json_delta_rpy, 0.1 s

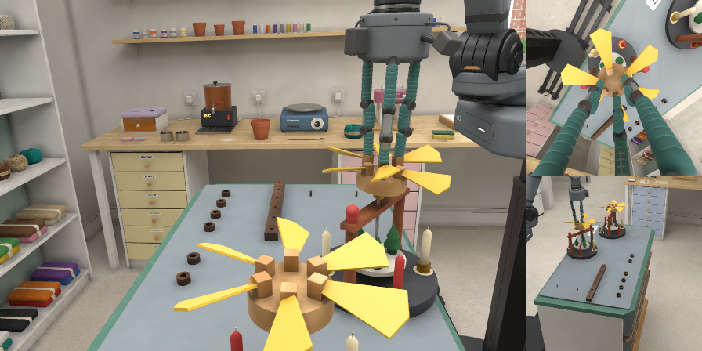R 401 339 1082, 2 2 -100, 17 99 2, 41. Base. Camera 526 959 1256, 11 -94 -33, -99 -10 -4

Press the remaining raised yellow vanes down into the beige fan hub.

{"arm": {"position": {"x": 0.4, "y": -0.6, "z": -1.9}, "grip": 0.31}}
